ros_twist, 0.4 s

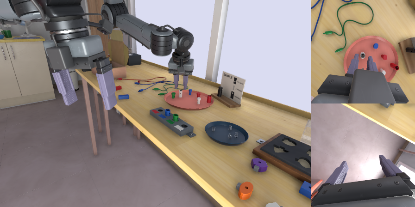R 386 39 164, 2 12 -99, 82 56 8, 94. L 184 478 62, -21 26 -94, 78 62 0, 28. Base. Camera 752 -43 312, -75 52 -41, 56 83 1

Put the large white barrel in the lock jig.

right_twist: {linear: {x: 0.000, y: 0.000, z: 0.000}, angular: {x: 0.00, y: 0.00, z: 0.00}}
right_gripper: {position: 0.094}
left_twist: {linear: {x: -0.002, y: 0.003, z: -0.008}, angular: {x: 0.00, y: 0.00, z: -0.01}}
left_gripper: {position: 0.028}
cmd_vel: {linear: {x: 0.000, y: 0.000}, angular: {z: 0.000}}
